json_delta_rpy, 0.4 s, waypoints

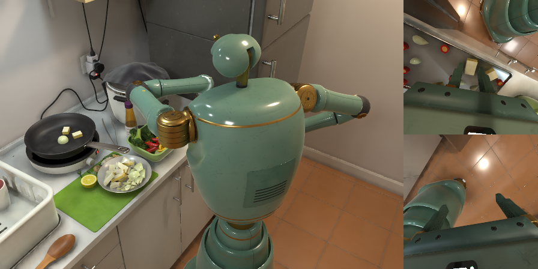R 182 -321 711, 0 0 -100, 0 -100 0, 110. L 404 -14 891, 0 1 -100, -70 71 1, 33. Base. Camera -798 551 1869, 71 -33 -61, -41 -91 1

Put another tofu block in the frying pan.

{"right": {"position": {"x": -0.1, "y": 0.0, "z": 0.0}}, "left": {"position": {"x": -0.5, "y": -0.3, "z": -12.4}, "rotation": {"roll": 0.0, "pitch": -0.1, "yaw": 0.0}}, "base": {"forward": 0.0, "left": 0.1, "turn_left": 0.0}}
